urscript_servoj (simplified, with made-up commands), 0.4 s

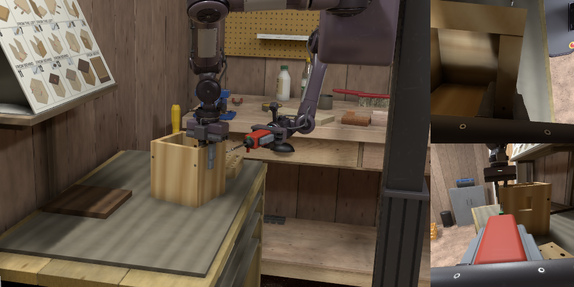R joints 27 54 -109 67 64 59 -107, 336 -204 131, 29 96 1, 96 -29 0, 42. L joints 87 18 -125 94 -55 -6 60, 419 74 123, 0 1 -100, -96 28 0, 16. Torso joints 919. Base. Camera 19 1569 595, 24 -94 -26, -97 -25 2
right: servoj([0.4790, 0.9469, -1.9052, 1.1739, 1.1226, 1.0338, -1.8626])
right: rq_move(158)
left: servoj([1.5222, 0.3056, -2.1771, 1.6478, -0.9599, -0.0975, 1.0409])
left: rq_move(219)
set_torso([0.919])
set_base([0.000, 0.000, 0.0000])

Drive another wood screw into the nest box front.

right: servoj([0.5082, 0.9451, -1.9325, 1.2015, 1.1012, 1.0096, -1.8851])
right: rq_move(181)
left: servoj([1.5232, 0.3020, -2.1764, 1.6437, -0.9645, -0.0893, 1.0374])
left: rq_move(254)
set_base([0.000, 0.000, 0.0004])
